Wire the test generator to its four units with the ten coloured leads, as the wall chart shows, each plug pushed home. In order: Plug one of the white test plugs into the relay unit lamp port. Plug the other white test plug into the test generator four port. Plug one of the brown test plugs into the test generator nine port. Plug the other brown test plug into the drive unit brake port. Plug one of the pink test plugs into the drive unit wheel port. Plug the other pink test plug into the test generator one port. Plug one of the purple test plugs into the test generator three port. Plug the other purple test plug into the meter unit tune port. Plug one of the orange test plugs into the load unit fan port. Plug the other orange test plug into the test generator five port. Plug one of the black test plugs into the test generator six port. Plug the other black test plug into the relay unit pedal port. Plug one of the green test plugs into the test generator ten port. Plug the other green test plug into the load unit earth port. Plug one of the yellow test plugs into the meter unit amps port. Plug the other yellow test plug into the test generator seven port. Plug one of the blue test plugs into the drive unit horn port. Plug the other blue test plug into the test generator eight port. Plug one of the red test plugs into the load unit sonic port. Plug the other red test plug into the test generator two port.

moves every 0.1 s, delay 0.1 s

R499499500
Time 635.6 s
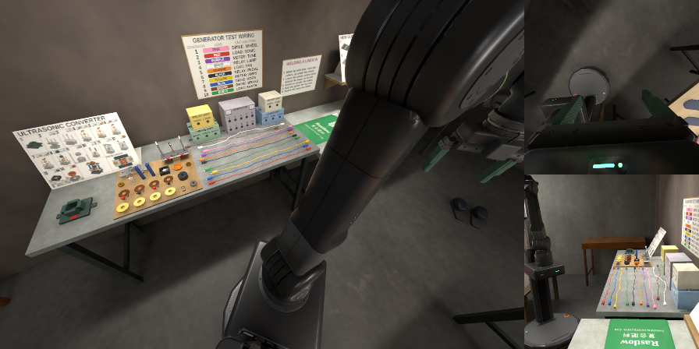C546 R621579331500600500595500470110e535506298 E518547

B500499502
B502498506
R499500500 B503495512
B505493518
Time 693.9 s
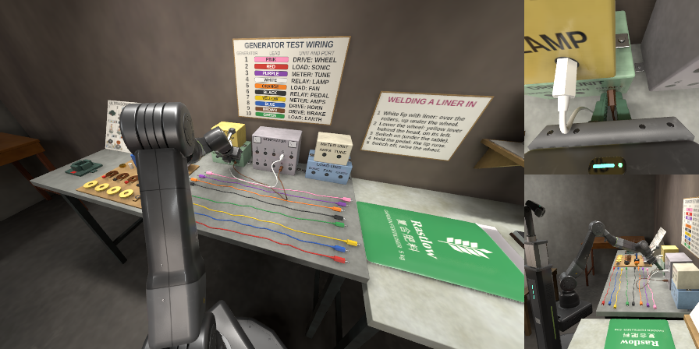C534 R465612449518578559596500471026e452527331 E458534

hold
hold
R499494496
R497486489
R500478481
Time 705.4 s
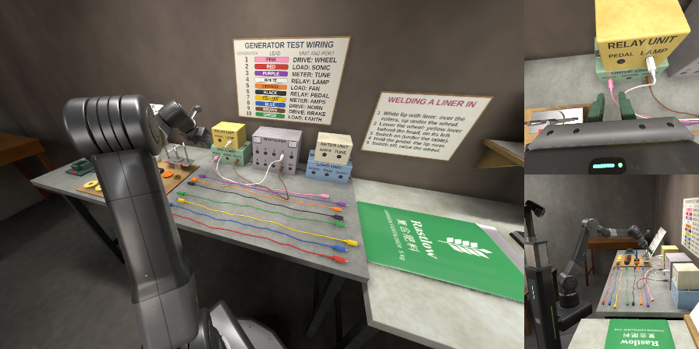C534 R436583440521579558594500466026e443520318 E458534

R542501477500515500500
R547506476500517500500
R549506476500517499500
R550506476500517499500
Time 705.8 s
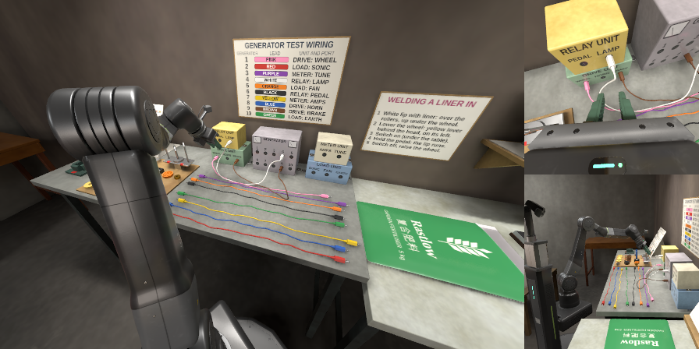C534 R453585431532579553585500447026e449517312 E458534

R551506476500517500500
R551506477500517500500
R550506477499518500500
R550507478499518500500
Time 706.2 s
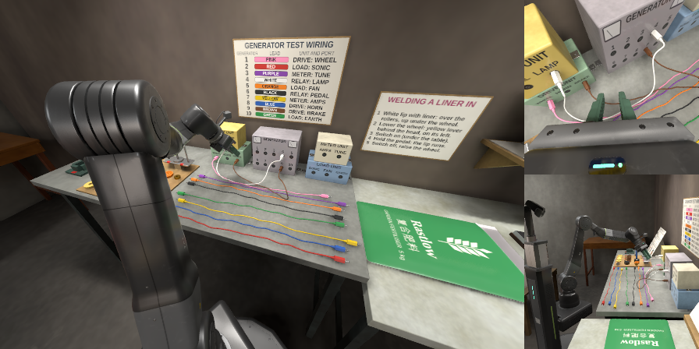C534 R475588422545579543568500427026e454515309 E458534

R550506478500517500500
R550506478500517499500
R550506478500517499500
R550506480500517500500
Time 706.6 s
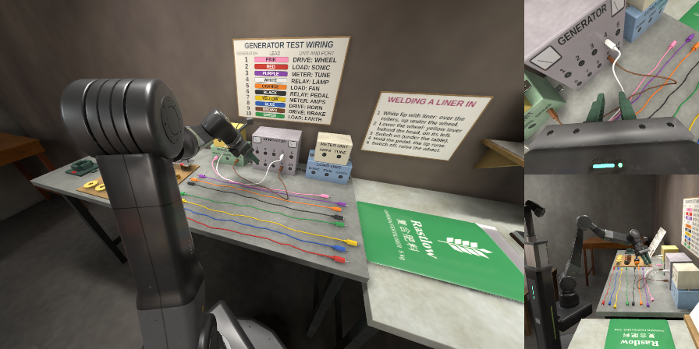C534 R497591413554579529547500412026e459515310 E458534

R550506480500518500500
R550506480500518499500
R550506481500517499500
R550506482500517500500
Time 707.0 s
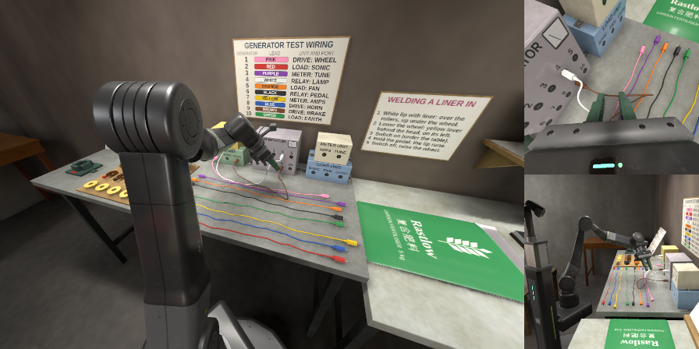C534 R520594404560579514522500402026e465517313 E458534

R550506482500517500500
R550506482500517499500
R550506482500517499500
R547509485500515499500
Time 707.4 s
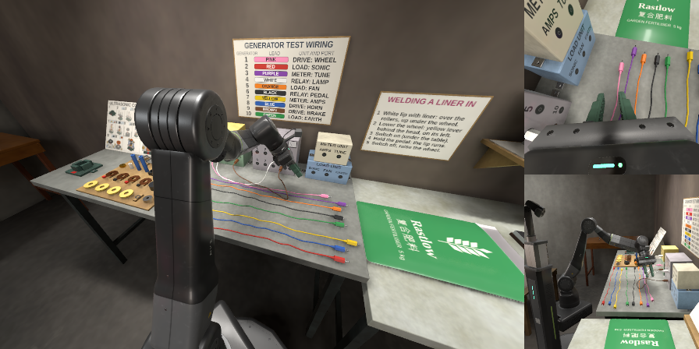C534 R545598396561579496493500400026e474521320 E458534

R541516487500512500500
R531519490500509500500
R519518493
R508512497500501499500
